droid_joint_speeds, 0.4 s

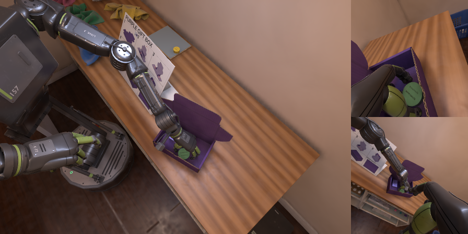R joints 108 64 -83 119 105 -68 5, 407 -173 1160, 1 2 -100, 60 80 2, 96, tips 15 -12 123, 24 105 124, 6 106 125, -10 40 66, -22 39 59. L joints 66 6 -95 42 53 -37 56, 655 38 779, -3 -13 -99, -100 3 2, 64, tips 15 -8 125, 24 -85 125, 6 -89 125, -10 -40 63, -22 -40 57. Torso joints 458. Base. Camera 700 -228 1666, -14 43 -89, 95 32 0

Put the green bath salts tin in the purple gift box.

[0.00, 0.00, 0.00, 0.01, 0.00, 0.00, 0.00, 0.00, 0.000, 0.000, 0.000, 0.000, 0.000, 0.000, 0.000, 0.000, 0.000, 0.000, 0.000, 0.000, 0.000, 0.000, 0.000, 0.08, 0.09, -0.01, 0.20, -0.01, -0.10, 0.09, 0.34, 0.000, 0.000, 0.000, 0.000, 0.000, 0.000, -0.002, 0.004, 0.002, 0.000, 0.000, 0.005, 0.000, 0.000, 0.000, 0.002, 0.000, 0.000, 0.000]
